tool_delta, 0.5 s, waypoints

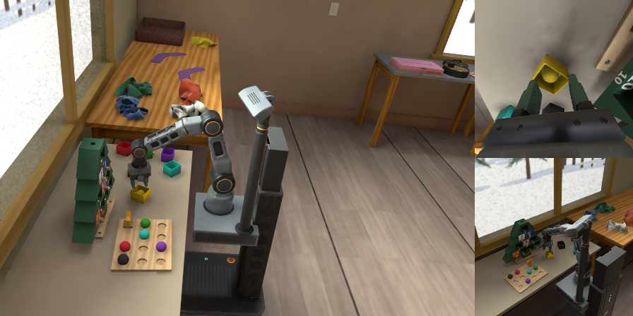R -311 1151 1604, 0 100 0, -90 0 -43, 48. Base. Camera 1261, 7 51 86, 99 -13 0

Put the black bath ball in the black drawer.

R675586500499500500504 B500500500
